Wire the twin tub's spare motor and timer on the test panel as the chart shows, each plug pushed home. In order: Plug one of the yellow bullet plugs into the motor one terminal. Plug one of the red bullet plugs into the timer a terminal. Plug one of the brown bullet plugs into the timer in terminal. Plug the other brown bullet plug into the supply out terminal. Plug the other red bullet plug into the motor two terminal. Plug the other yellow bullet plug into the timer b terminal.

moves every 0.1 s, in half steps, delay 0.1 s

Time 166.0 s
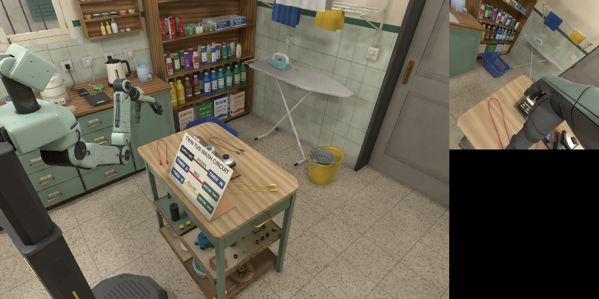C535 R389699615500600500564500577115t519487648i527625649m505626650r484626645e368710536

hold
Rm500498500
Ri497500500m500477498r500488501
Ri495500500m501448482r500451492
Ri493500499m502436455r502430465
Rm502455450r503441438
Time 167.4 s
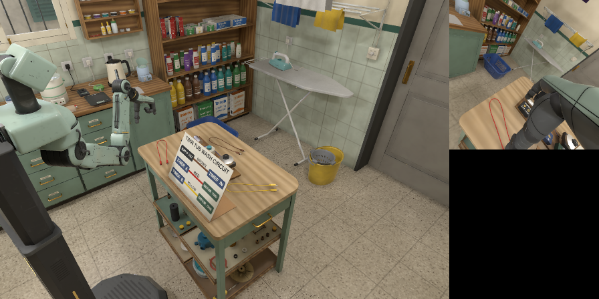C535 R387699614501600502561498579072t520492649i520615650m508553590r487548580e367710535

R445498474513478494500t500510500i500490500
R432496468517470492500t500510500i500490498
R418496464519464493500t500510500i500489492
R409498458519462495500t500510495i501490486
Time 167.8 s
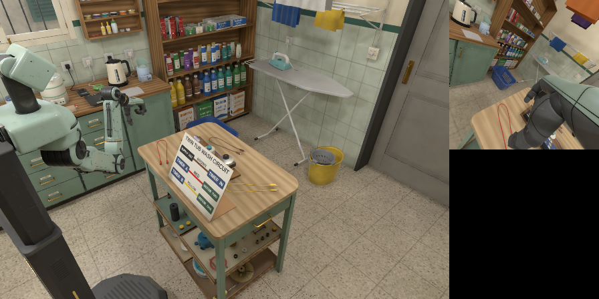C535 R374698608506599514544485589053t520505649i520601649m508553590r487548580e361718528

R406498456516460498500t501511488i502491484
R403496457514458500500t501510484i502492489
R405496458510458501500t501507486i501491495
R405496458504460503500t501507491i501490499
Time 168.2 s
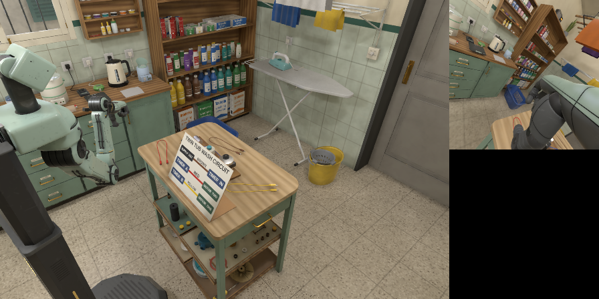C535 R352697600502596528514472595031t521520635i522588631m508553590r487548580e355727518

R405498458499462504500t501508496i501490500
R405496460499462504500t501510498i501495499
R405496460497460504500i500496499
R405496460497460504500t500506500i500498500
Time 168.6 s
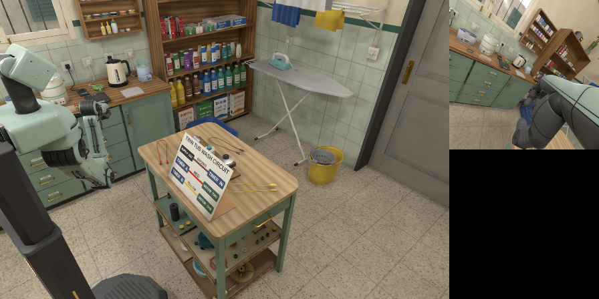C535 R331696591493596529486470595016t522530629i523578630m508553590r487548580e350730514

R405496460497460506500t500499500i500499500
R403496457497460504500t500502498i501493497m500500498r500500498
R405496458497460504500t500499500i500499500m500499500r500501500
R405496460497460504500t500503501m500500501r500500501
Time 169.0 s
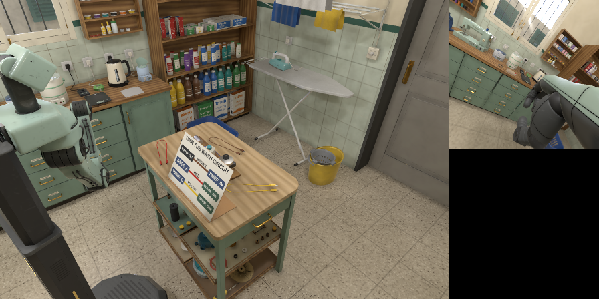C535 R309695582483596524459471586011t522533628i524574629m508553589r487548579e344730513

R405494462497460504500t500503500i500499500m500500501r500500501
R405494460497458504500t501511496i502490496m500500497r500500497
R411496462495460503500t500502500i500501500m500501500r501500500
R418496466497464504500m500500501r500500501
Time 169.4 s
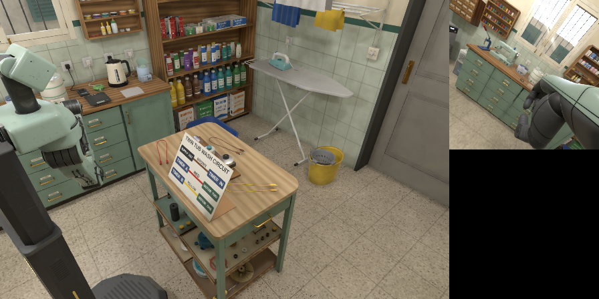C535 R287694572476596516435471570002t523540627i525569628m508552588r487549578e338728514

R431496472497470504500
R447498478497476504500
R462498484498482502500t500499500
R473498490500488502500
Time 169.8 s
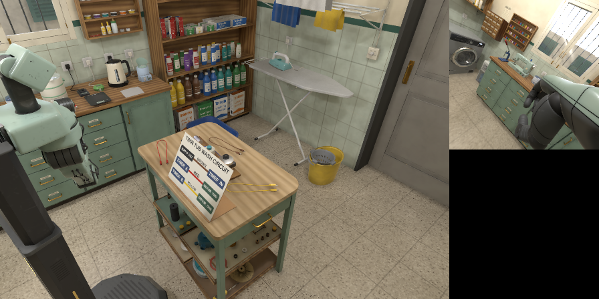C535 R273694566472595510422471555008t522537629i524576630m508552590r487548580e332726514

R485498494500494502500
hold
hold
hold
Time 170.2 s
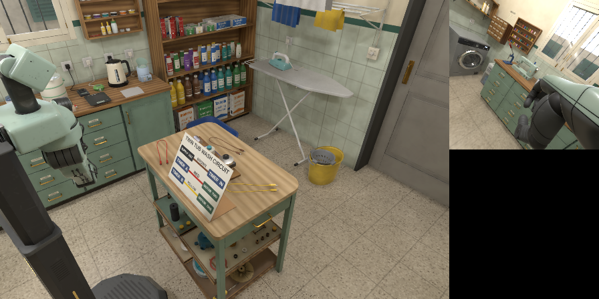C535 R270694565471595508420471552008t522536629i524576630m508552590r487548580e330725515

B500500499
B500500496
B500500491
B500500487
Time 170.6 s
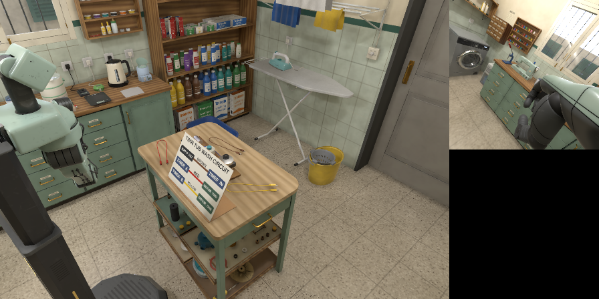C535 R271694566471595508420471553008t522536629i524576630m508552590r487548580e331725515

B500500483
B500500479
B500500475
R502500500 B500500471
